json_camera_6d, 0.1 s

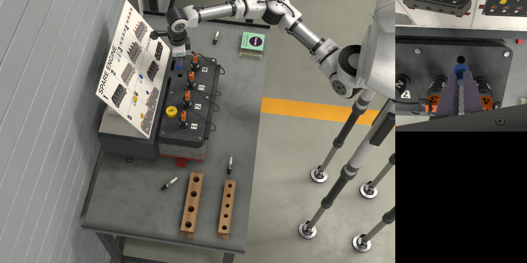R -72 -268 1779, 0 49 87, -11 -87 48, 8. Base. Camera 1681, 0 -48 -87
{"arm": {"position": [-0.072, -0.268, 1.779], "rotation": [-0.994, 0.091, -0.053, -0.105, -0.869, 0.484], "gripper": 0.008}, "base": [0.000, 0.000, 0.000]}

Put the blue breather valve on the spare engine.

{"arm": {"position": [-0.071, -0.254, 1.806], "rotation": [-0.994, 0.091, -0.054, -0.106, -0.868, 0.486], "gripper": 0.000}, "base": [0.000, 0.000, 0.000]}
